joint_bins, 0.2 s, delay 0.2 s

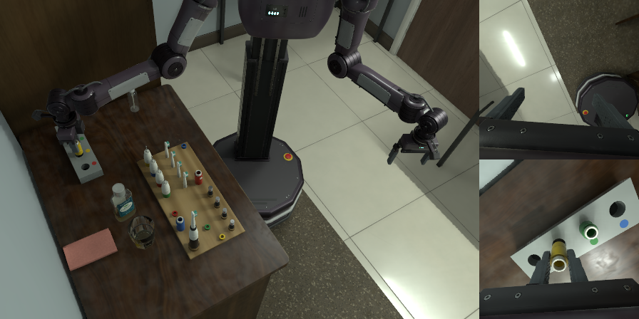R joints 16 23 57 59 25 -87 5, 305 -675 84, 0 0 -100, -100 -1 0, 26. L joints 0 0 37 96 1 -97 -38, 375 457 106, 0 0 -100, 0 -100 0, 110. Torso joints 843. Base. Camera 1217 -239 1256, -59 8 -80, 4 100 7

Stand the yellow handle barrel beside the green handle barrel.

129 128 129 124 127 131 128 33 128 128 128 128 128 128 128 255 128 128 128 128
